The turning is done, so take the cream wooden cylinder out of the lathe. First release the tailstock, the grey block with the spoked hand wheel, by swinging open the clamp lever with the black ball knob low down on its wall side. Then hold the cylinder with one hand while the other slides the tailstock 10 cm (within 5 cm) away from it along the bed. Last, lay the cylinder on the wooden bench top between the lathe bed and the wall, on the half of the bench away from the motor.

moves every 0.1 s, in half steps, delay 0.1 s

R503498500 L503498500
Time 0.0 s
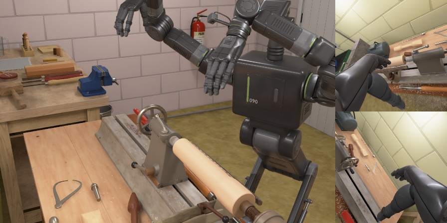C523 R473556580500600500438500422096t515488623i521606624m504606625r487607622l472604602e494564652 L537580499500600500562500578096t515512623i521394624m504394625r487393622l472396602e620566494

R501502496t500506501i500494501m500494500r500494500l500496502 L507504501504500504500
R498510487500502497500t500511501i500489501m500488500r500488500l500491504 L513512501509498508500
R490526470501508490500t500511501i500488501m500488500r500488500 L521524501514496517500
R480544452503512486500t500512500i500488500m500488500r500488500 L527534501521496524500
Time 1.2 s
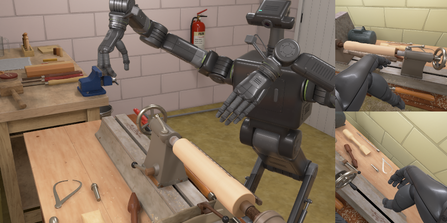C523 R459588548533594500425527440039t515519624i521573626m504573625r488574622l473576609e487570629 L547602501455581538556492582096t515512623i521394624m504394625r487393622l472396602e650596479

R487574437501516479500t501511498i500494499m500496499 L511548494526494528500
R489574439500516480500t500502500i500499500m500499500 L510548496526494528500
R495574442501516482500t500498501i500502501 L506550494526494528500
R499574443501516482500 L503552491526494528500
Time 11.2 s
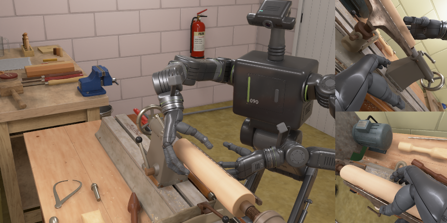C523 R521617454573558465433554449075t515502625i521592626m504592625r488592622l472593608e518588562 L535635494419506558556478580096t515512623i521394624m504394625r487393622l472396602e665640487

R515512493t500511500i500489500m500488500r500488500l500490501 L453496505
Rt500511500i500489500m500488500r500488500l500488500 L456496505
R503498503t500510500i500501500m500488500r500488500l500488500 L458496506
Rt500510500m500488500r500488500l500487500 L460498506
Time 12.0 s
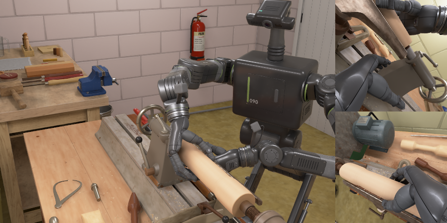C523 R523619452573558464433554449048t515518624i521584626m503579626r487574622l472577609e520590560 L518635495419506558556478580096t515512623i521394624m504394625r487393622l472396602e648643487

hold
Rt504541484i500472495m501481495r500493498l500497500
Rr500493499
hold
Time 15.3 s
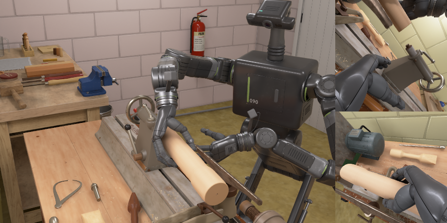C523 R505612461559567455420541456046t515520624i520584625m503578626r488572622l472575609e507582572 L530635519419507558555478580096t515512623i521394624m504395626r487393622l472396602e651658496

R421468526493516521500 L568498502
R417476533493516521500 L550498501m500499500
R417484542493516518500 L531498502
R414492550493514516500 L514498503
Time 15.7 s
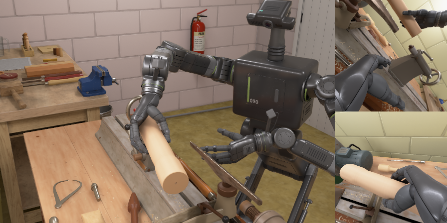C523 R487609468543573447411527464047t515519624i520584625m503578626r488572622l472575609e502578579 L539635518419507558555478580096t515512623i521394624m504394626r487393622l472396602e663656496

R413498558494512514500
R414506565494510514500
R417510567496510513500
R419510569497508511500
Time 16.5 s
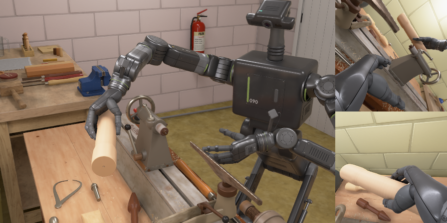C523 R451616496523576439403510476047t515519624i520584625m503578626r488572622l472575609e487579606 L539635519419507558556478580096t515512623i521394624m504394626r487393622l472396602e664655496

R436520580497506509500
R439522583497506509500
R442524585497506509500
R446526587497504506500
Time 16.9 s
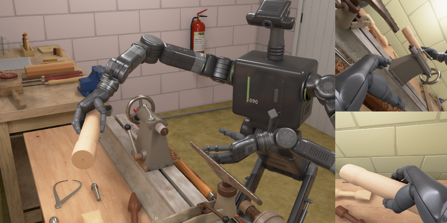C523 R438622513515576437402503480047t514519624i520583625m503578626r488572622l472575609e483582621 L539635519419507558556478580096t515512623i521394624m504394626r487393622l472396602e664655496

R449526590497504506500
R453530591497504506500
R456528591497504506500
R456528591499504504500e501522565
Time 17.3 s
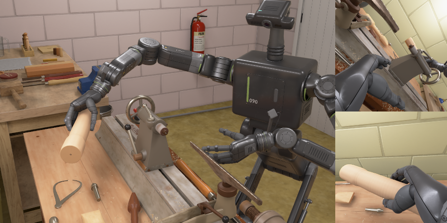C523 R428628530511576436402500483047t514519624i520583625m503578626r488572622l472575609e481588637 L539635519419507558556478580096t515512623i521394624m504394626r487393622l472396602e664655496

R456528591499504504500i500473495r500499499
R459528591497504506500
R459530591r500498499
R457530590499502504500r500495499
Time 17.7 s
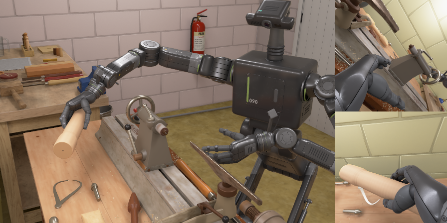C523 R418636549507576435401497485047t514519624i520583625m503578626r487572621l472575609e482594650 L539635519419507558556478580096t515512623i521394624m504394626r487393622l472396602e664655496

R457530590497504506500
R461534585497504506500
R465540578m502482495r500498499
R470546565499502504500
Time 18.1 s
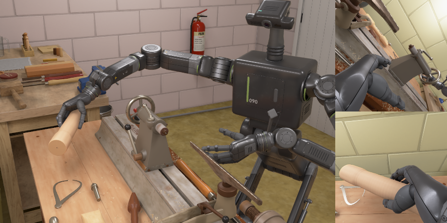C523 R408645568504575434401494487047t514519624i521583625m504578626r487571621l472575609e484600660 L539635519419507558556478580096t515512623i521394624m504394626r487393622l472396602e664655496

R477552555
R482554544499502501500t504542484r501496499
R486550534
R493536521
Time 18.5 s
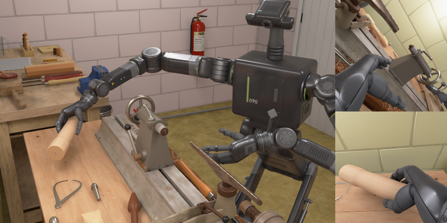C523 R404658577502575434401493488047t514519624i521583625m504578626r487571621l472575609e485604662 L539635519419507558556478580096t515512623i521394624m504394626r487393622l472396602e664655496

R499520513
R500506506
hold
hold
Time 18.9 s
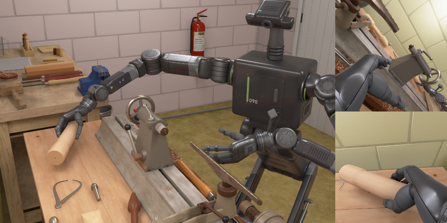C523 R403660578502575434401493488047t514519624i521583625m504578626r487571621l472575609e485605661 L539635519419507558556478580096t515512623i521394624m504394626r487393622l472396602e664655496

hold
R506494500t505542484
hold
L504498499
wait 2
L506498500
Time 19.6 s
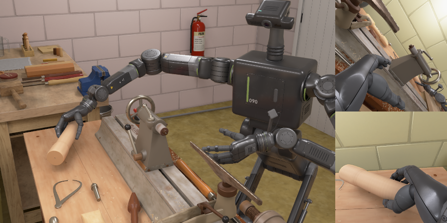C523 R403660578502575434401493488047t514519624i521583625m504578626r487571621l472575609e485605661 L539635519419507558556478580096t515512623i521394624m504394626r487393622l472396602e664655496

hold
hold
R504502501
R504512501
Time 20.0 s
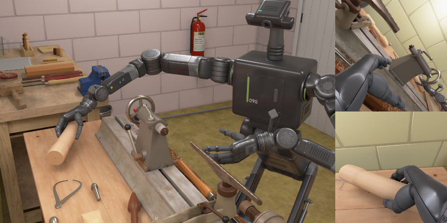C523 R403661578502575434401493488047t514519624i521583625m504578626r487571621l472575609e485605661 L539635518419507558556478580096t515512623i521394624m504394626r487393622l472396602e664655496

R504522499
R504526499t506542484
R504526501497500500500
R503522503
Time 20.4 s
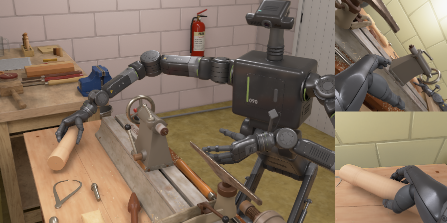C523 R404667578502575434401493488047t515519624i521583626m504578626r487571621l472575609e484608659 L539635518419507558556478580096t515512623i521394624m504394626r487393622l472396602e664655496

R504514501
R504508501
hold
L503498500
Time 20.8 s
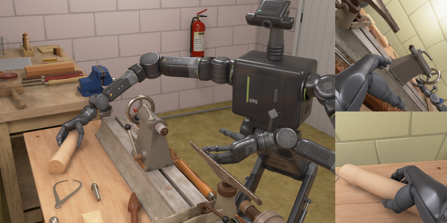C523 R403670578502575434401493488047t516519624i521583625m504578626r488571621l472574609e484609659 L539635519419507558556478580096t515512623i521394624m504394626r487393622l472396602e664655496

hold
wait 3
R506494497
R507494496
hold
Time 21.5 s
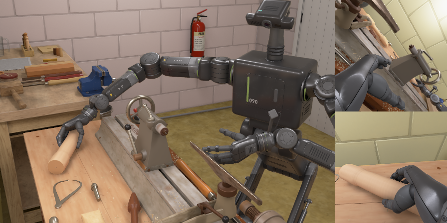C523 R404670578502575434401493488047t516519624i521583625m504578626r488571621l472575609e484609659 L539635519419507558556478580096t515512623i521394624m504394626r487393622l472396602e664655496

hold
hold
R506496500500500500500t502523495i499486499m500491498r500499500
Rt499500500i500499500m500499500r500499500
Rt500499500i500501500m500501500r500501500l500501500
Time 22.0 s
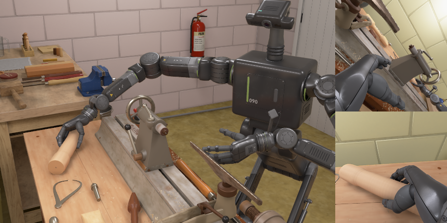C523 R404670578502575434401493488048t515518624i521583626m504578626r488571621l472575609e484609659 L539635519419507558556478580096t515512623i521394624m504394626r487393622l472396602e664655496

Rt500499500i500502500m500502500r500502500l500502500
Rt501500500i500502500m500502500r500503500l500503500
Rt501499500i500503500m500503500r500503500l500504500
Rt501490499i500508500m500508500r500512500l500511500
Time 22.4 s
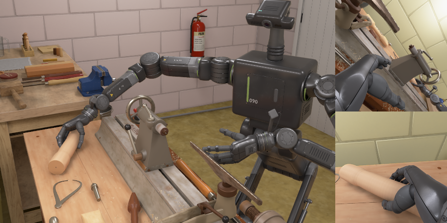C523 R404670578502575434401493488054t515515625i521586626m504581626r487574621l472578609e484609659 L539635518419507558556478580096t515512623i521394624m504394626r487393622l472396602e664655496

Rt500485500i500513500m500512500r500516501l501511500
Rt499488500i500510500m500509500r500515500l501509499
Rt499495500i500503499m500504499r500508500
Ri500497500l499504499
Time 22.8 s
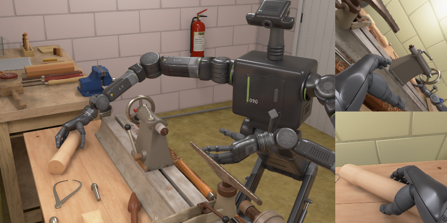C523 R404670578502575434401493488078t515502624i521598626m504592626r487590622l473589609e484609659 L539635519419507558556478580096t515512623i521394624m504394626r487393622l472396602e664655496

Ri500496500l499503499
R501490501t500494500i500503500m500506500r500507500l499507497
R503480503i500503500e501486504
R503464506i500502500r500505500
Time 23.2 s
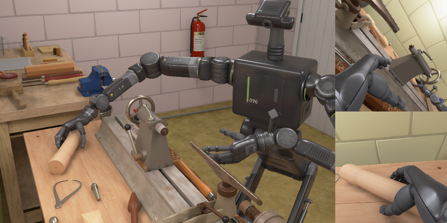C523 R404669578502575434401493488083t515499624i521597625m504595625r487595622l472595607e484608659 L539635519419507558556478580096t515512623i521394624m504394626r487393622l472396602e664655496

R504444510i500499500l500501500
R507432515
R510424515
R511420517
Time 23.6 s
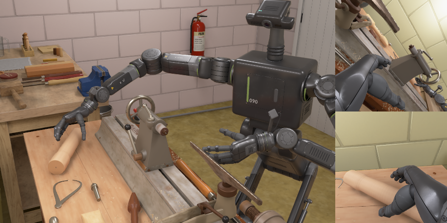C523 R405658580502575434401493488086t515496624i521597625m504597625r487598622l472598606e486604665 L539635519419507558556478580096t515512623i521394624m504394626r487393622l472396602e664655496

R513420515
R513432513
R510450510l500501500
R506472506
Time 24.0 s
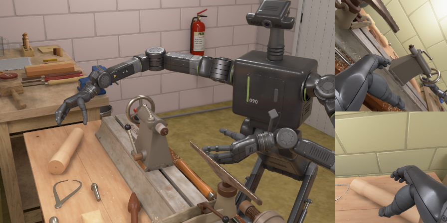C523 R407644583502575434401493488086t515496624i521597625m504597625r487598622l472598606e489604670 L539635519419507558556478580096t515512623i521394624m504394626r487393622l472396602e664655496

hold
R503496497
hold
hold
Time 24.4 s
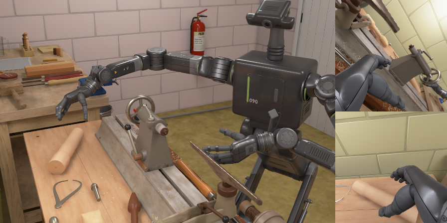C523 R407641584502575434401493488086t515496624i521597625m504597625r487598622l473597606e489604670 L539635519419507558556478580096t515512623i521394624m504394626r487393622l472396602e664655496

hold
hold
R501498499
hold
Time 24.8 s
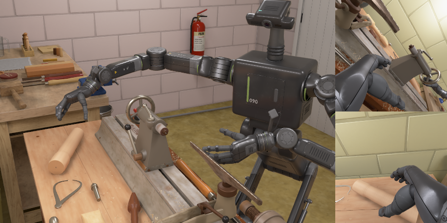C523 R407642584502575434401493488086t515496624i521597625m504597625r487598622l473597606e489604670 L539635519419507558556478580096t515512623i521394624m504394626r487393622l472396602e664655496

hold
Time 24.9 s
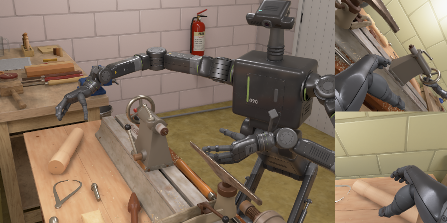C523 R407642584502575434401493488086t515496624i521597625m504597625r487598622l473597606e489604670 L539635519419507558556478580096t515512623i521394624m504394626r487393622l472396602e664655496

hold
hold
hold
hold
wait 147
done
